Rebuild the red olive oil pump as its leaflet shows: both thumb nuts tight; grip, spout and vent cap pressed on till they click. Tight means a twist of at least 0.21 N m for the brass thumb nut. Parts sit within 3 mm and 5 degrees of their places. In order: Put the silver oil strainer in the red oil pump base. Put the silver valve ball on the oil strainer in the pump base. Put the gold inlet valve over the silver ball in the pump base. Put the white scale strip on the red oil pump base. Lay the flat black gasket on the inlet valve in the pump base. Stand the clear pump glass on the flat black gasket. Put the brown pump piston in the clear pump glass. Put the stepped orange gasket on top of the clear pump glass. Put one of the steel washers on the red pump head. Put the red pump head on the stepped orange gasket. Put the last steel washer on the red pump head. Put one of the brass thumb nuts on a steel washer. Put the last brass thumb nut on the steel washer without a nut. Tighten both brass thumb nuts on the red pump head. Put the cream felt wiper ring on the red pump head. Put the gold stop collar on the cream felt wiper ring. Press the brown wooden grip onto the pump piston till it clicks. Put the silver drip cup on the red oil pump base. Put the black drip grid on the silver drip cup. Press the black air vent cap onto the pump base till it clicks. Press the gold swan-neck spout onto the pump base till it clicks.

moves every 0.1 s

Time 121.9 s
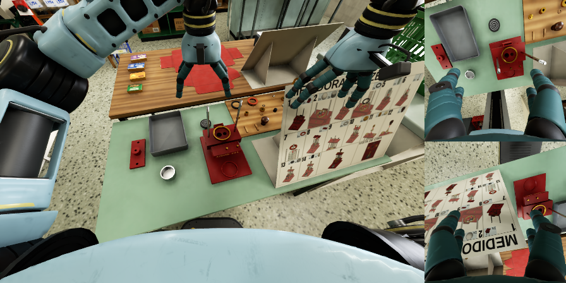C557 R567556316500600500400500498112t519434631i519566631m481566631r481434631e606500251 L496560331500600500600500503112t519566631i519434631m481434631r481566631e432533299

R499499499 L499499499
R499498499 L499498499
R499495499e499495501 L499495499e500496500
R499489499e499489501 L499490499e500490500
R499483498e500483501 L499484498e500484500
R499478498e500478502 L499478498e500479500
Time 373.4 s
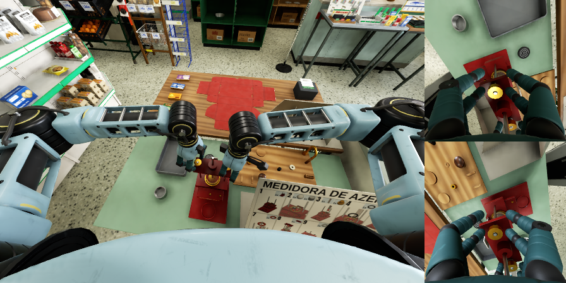C557 R519618297499600500460500408035t518474631i519525631m481526631r481474631e596556294 L484618305500600500540500592035t519526631i519475631m481474631r481526631e409559291

R502499509501437500500e499491501 L498500489500437500500
R501499509500437500500 L500500489500437500500
R499499509500437500500 L501500489500437500500
R497499508501437500500 L503500489499437500500
R494500508501437500500 L505499490500437500500
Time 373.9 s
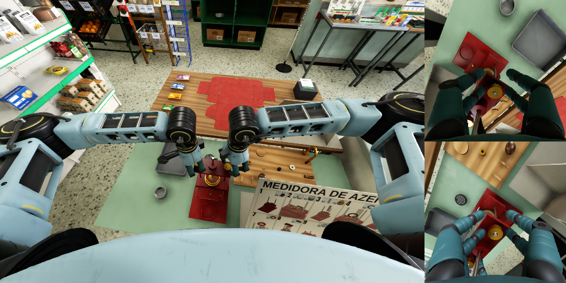C557 R519618302500600500554500416035t518474631i519525631m481526631r481474631e595553295 L484618300500600500446500584035t519526631i519475631m481474631r481526631e408563290

R493500506501440500500 L506500492500441500500e506506502
R495500504500458500500 L505499495500459500500
R498499501 L503500497499479500500
hold
hold
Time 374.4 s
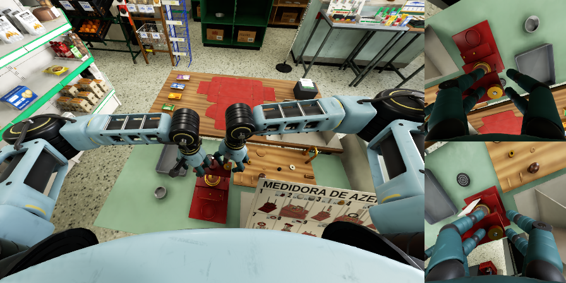C557 R518618303500600500586500449035t518474631i519525631m481526631r481474631e593552296 L486618299500600500414500551035t519526631i519475631m481474631r481525631e410565291

hold
R500500499501499500500t500505500i500494500m500495500r500506500 Lt500494500i500506500m500506500r500494500
R500500498501502500500t500512500i500488500m500489500r500512500 L499499499500503500500t500488500i500512500m500512500r500488500
R502499496500521500500i500488500m500489500 L497499501500521500500t500488500i500512500m500512500r500488500
R505499494500543500500t500505500i500499500m500495500r500504500e506500497 L495499504501543500500t500497499i500505499m500505499r500494499
R506500492500558500500t500502498i500494497m500493497r500508497e508502496 L494500506501558500500t500494497i500512495m500514494r500486494
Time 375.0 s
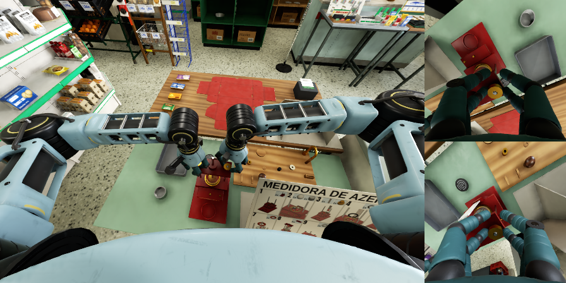C557 R518618302500600500573500431014t518485631i519515631m481520632r481481632e594553296 L485618300500600500428500569014t519515631i519485631m481480632r481519632e409564291

R505500490500563500500t500508495i500484492m500481492r500520491e507504496 L495500508500563500500t500489493i500520489m500525487r500475487
R503500489500564500500t500515492i500473485m500471485r500530484e505506497 L497500508500563500500t500484492i500525486m500531483r500469483
R502500489500563500500t500514493i500476487m500469484r500531483e503506498 L499499509500563500500m500531483r500469483
R500499489500563500500i500486491m500470484e499503500 L500499509500563500500i500514492m500531483r500469483
R498499489499563500500t500509496i500487492 L502499508500563500500
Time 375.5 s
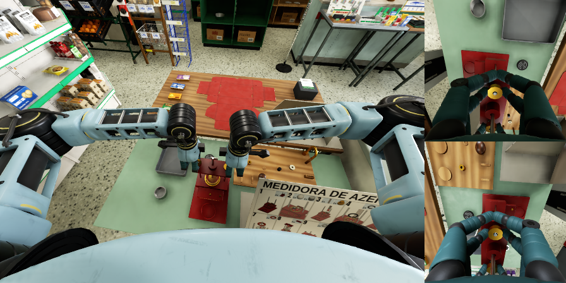C557 R520618298500600501484501401000t518492627i519502625m481518630r481482631e596554294 L484618304500600499516501599000t519508627i519497625m481482631r481518631e409560291

R495499489499563500500 L504499508501563500500m500531483
R494499490499563500500 L506499507501563499500
R492499492500563500500 L507499505500564499500
R492499493500560500500 L508499504500560500500
R494499495500542500500 L506499502500542500500
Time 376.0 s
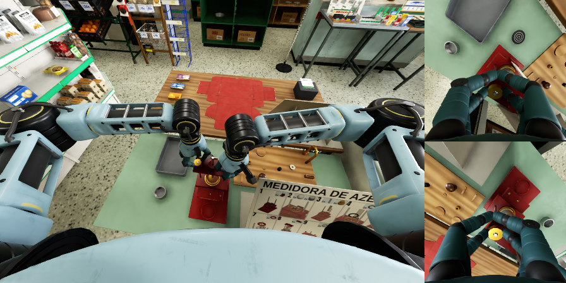C557 R517618295500600500409500458000t518492627i519503625m481518630r481482631e593557295 L486618307500600499591501542000t519508627i519497625m481482631r481518631e412558293

hold
R499499498
hold
hold
hold
R500499499500499500500t500504498i500493496m500476489r500525488 L499499499500499500500t500495498i500508496m500525488r500475488
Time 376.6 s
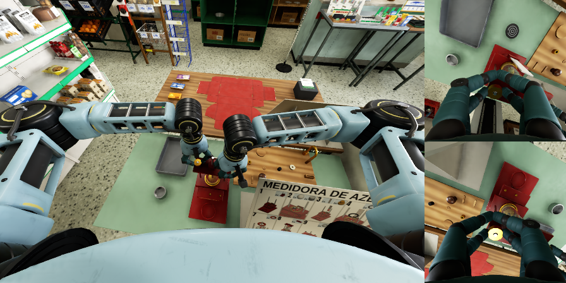C557 R516618294500600500403500475000t518492627i519503625m481518630r481482631e593558296 L487618307500600500597500525000t519508627i519497625m481482631r481518631e412558293

Rt500494502i500507503m500491496r500509496 Lt500506502i500493502m500510496r500490496
R500499499500497500500t500485504i500520506m500504500r500495500 L499499498500497500500t500516504i500480505m500496500r500505500
R503499500500479500500t500484504i500522506m500507501r500492500 L497499497501479500500t500517504i500478505m500492500r500508500
R506499502500458500500m500508501r500492501e506492498 L494499496501458500500i500483504m500492500r500508500e494500497
R507500504500443500500m500505501e507491497 L492499494500443500500t500505501e492501496
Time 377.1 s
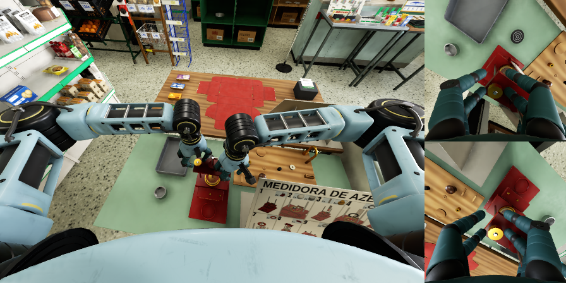C557 R518618295500600500416500445031t518476631i519523631m481525631r481475631e594557295 L486618307500600500584500555032t519525631i519477631m481475631r481525631e411558293

R507500505501438501500m500502500r500498500e505491497 L492500492500438500500m500498500r500502500
R506500507501437500500 L494500491500437500500
R504499508501437500500 L496500490500437500500m500501500r500499500
R502499509500437500500 L498499489500437500500
R500499509500437500500 L499499489500437500500
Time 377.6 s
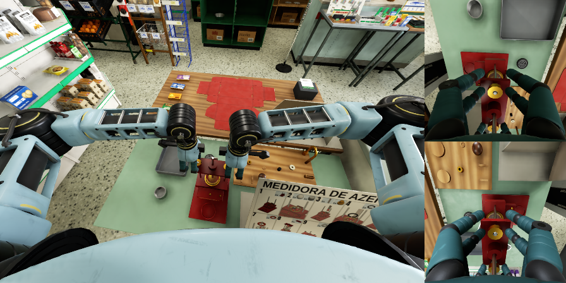C557 R520618299500600500498500400034t518475631i519525631m481526631r481474631e596554294 L484618303500600500502500600035t519526631i519475631m481474631r481526631e408560291

R499500509500437500500 L501500489500437500500
R497499508501437500500e496494503 L503500489499437500500
R495499507501437500500e494494504 L506500490499437500500
R494499506501441500500e494494504 L507499492500441500500
R495500504500459500500e493496504 L505499494500459500500
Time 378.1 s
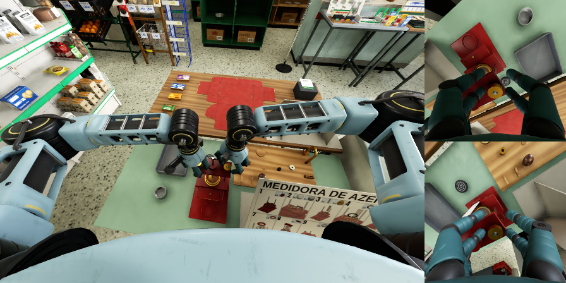C557 R518618302500600500576500434034t518475631i519525631m481526631r481474631e594553296 L485618299500600500425500566035t519526631i519475631m481474631r481526631e410565291

R497500501500479500500 L502499497500479500500e502501501
L500500498
R500499499
hold
Rt500506500i500494500m500494500r500506500 Lt500494500i500506500m500506500r500494500
Rt500512500i500488500m500488500r500512500 Lt500488500i500512500m500512500r500488500
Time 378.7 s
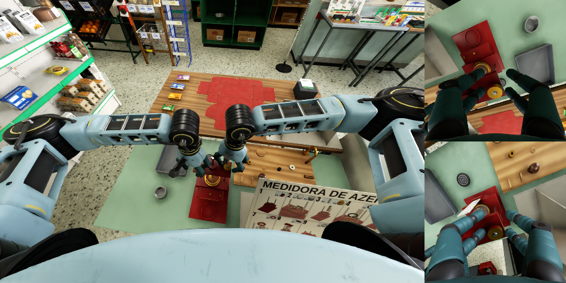C557 R518618303500600500586500450032t518476631i519524631m481525631r481475631e593551296 L486618299500600500414500551033t519525631i519476631m481475631r481525631e410565291

R500499499500503500500t500512500i500488500m500488500 L500500499500503500500t500488500i500512500r500488500
R502499497500521500500t500502499i500496499m500496499r500504499 L498500501500521500500t500498499i500503499m500503499r500497499
R505500494500543500500t500505497i500490495m500487495r500512495 L495500504500543500500t500495497i500510495m500512495r500488495
R506500491500558500500t500511494i500481489m500476488r500523489 L494500507500558500500t500489494i500519490m500523489r500477489
R505500490500563500500t500517492i500474485m500468483r500531484 L494499508500563500500t500483491i500526485m500530484r500469483
